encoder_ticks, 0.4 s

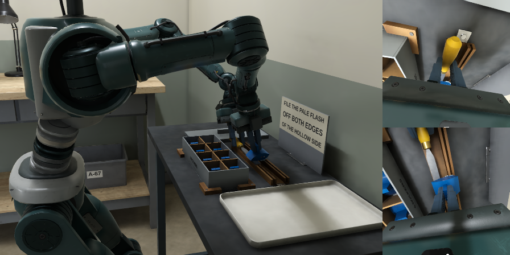R joints 102 8 -122 84 -89 54 -12, 525 -2 62, 26 6 -96, 96 -3 26, 7. L joints 101 30 -129 85 -56 41 123, 519 117 33, 5 -38 -93, 100 -2 6, 18. Torso joints 387. Base. Camera 42 -955 451, 27 92 -30, 96 -28 1
3209,2142,664,3005,1035,2667,1909,7,3196,2393,576,3019,1408,2513,3445,18,387,0,0,2048

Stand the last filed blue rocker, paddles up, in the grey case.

3186,2081,685,2932,1061,2693,1894,0,3191,2389,573,3014,1407,2512,3444,0,386,0,0,2048
